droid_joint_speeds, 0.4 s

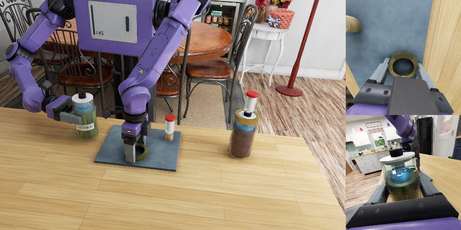R joints 27 41 123 100 129 41 -108, 450 20 88, 11 99 -5, 99 -11 0, 75. L joints 121 22 22 96 -40 -46 136, 513 223 23, 0 1 -100, 100 -8 0, 73. Torso joints 746. Base. Camera 1160 456 579, -84 -15 -52, -21 98 5

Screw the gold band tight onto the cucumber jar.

[0.00, 0.00, 0.00, 0.00, 0.00, 0.00, 0.00, 0.41, 0.22, 0.03, 0.02, 0.10, 0.12, -0.16, 0.02, 0.34, 0.000, 0.000, 0.000, 0.000]
